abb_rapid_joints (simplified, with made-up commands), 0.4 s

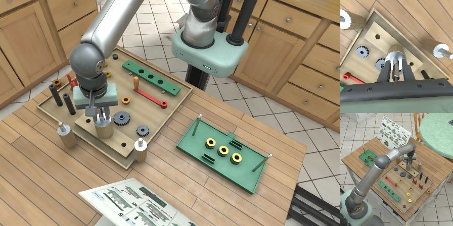R joints 8 45 12 72 -10 65 -41, 671 -13 126, 0 -1 -100, 71 -70 0, 26. Torso joints 536. Base. Camera 924 331 718, -54 -25 -81, -54 84 10
MoveAbsJ [8.1,44.5,12.1,72.1,-9.7,64.5,-40.7], v10, fine, tool0;
g_MoveTo 25.7;
Set_torso [536.1];
Set_base [0.0,0.0,0.0];

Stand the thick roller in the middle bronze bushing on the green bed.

MoveAbsJ [8.1,44.8,12.0,72.4,-9.8,63.9,-40.6], v20, fine, tool0;
